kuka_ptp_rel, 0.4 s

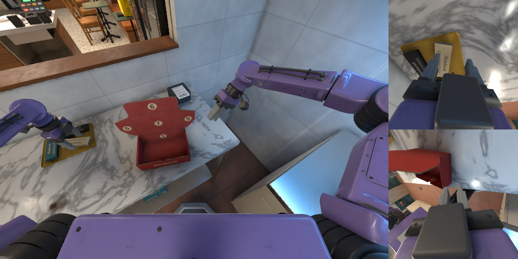R joints 118 36 56 91 -9 -78 29, 497 -82 173, -24 52 -82, 34 -75 -57, 21. L joints 130 89 43 88 -59 -99 -56, 435 574 71, 0 0 -100, -100 -10 0, 63. Torso joints 807. Base. Head 0 55. Camera 122 0 612, 57 0 -82, 0 -100 0

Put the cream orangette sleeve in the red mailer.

R: PTP_REL {A1 -0.81, A2 -1.78, A3 0.61, A4 -1.48, A5 0.93, A6 -0.23, A7 -0.73}
L: PTP_REL {A1 0.71, A2 2.71, A3 0.91, A4 0.39, A5 -0.67, A6 -2.61, A7 0.89}
SET_base({forward 0.2, left 0.0, turn_left -0.21})
